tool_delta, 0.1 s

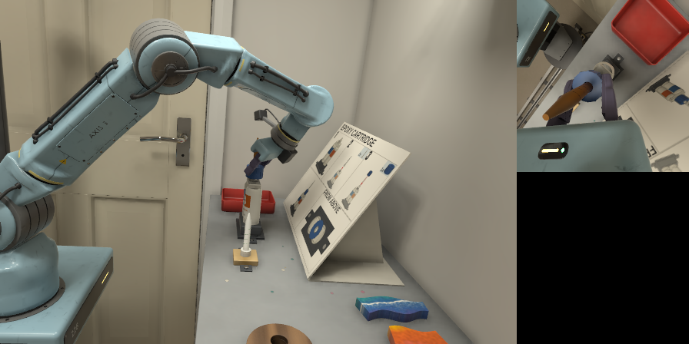R 22 212 836, -49 81 31, 54 1 84, 38. Camera 1222, 2 26 97, 100 -9 0

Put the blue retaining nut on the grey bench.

R506498505527501463462
